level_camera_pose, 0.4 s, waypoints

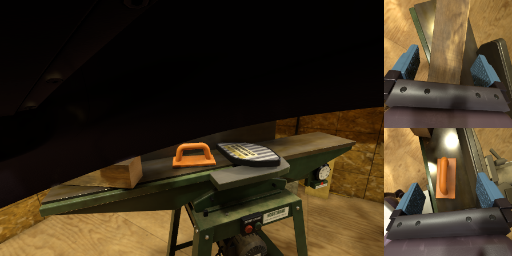R 52 124 619, -75 65 -15, -21 -1 98, 94. L -236 168 479, -68 73 9, 15 1 99, 94. Camera 290, -1 26 97, 100 4 0
R513531405425565485479499598094 L441542370432573509515501599094

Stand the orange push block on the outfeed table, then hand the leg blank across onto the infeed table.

L430553372432573510515501599094
